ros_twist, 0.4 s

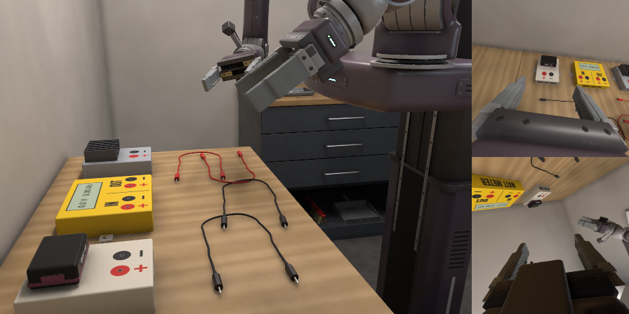R 336 -72 1108, 44 86 -25, -84 49 22, 94. L 352 300 1136, 80 -1 -60, -3 -100 -1, 94. Base. Camera 452 821 1215, -14 -94 -30, -99 15 0

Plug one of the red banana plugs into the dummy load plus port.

right_twist: {linear: {x: -0.001, y: 0.003, z: 0.002}, angular: {x: 0.00, y: 0.00, z: 0.00}}
right_gripper: {position: 0.094}
left_twist: {linear: {x: -0.002, y: 0.001, z: 0.000}, angular: {x: 0.00, y: 0.00, z: 0.00}}
left_gripper: {position: 0.094}
cmd_vel: {linear: {x: 0.089, y: 0.001}, angular: {z: 0.154}}
